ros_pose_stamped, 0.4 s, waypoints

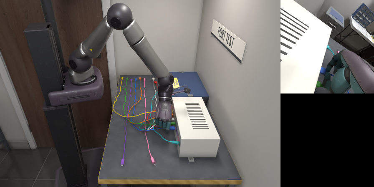R 410 -330 51, 1 -2 -100, -38 -92 1, 0, tips 17 39 106, 19 52 108, 7 45 63, -10 42 56, -22 42 51. Base. Camera 104 -1018 710, 21 82 -52, 97 -26 -1
pose: {position: {x: 0.4097, y: -0.3296, z: 0.0512}, orientation: {x: 0.981, y: -0.196, z: 0.007, w: 0.007}}
gripper: {position: 0.0000}
thumb: {thumb_x: 0.0166, thumb_y: 0.0386, thumb_z: 0.1062}
index: {index_x: 0.0190, index_y: 0.0521, index_z: 0.1080}
middle: {middle_x: 0.0067, middle_y: 0.0451, middle_z: 0.0631}
ring: {ring_x: -0.0103, ring_y: 0.0425, ring_z: 0.0564}
little: {little_x: -0.0219, little_y: 0.0420, little_z: 0.0512}
base: {forward: 0.0000, left: 0.0000, turn_left: 0.000}

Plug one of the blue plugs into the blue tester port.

pose: {position: {x: 0.4237, y: -0.3317, z: 0.0527}, orientation: {x: 0.981, y: -0.195, z: 0.009, w: 0.007}}
thumb: {thumb_x: 0.0218, thumb_y: 0.0633, thumb_z: 0.0873}
index: {index_x: 0.0254, index_y: 0.0289, index_z: 0.0880}
middle: {middle_x: 0.0067, middle_y: 0.0444, middle_z: 0.0632}
ring: {ring_x: -0.0103, ring_y: 0.0435, ring_z: 0.0564}
little: {little_x: -0.0215, little_y: 0.0420, little_z: 0.0512}
base: {forward: -0.0002, left: 0.0001, turn_left: 0.000}
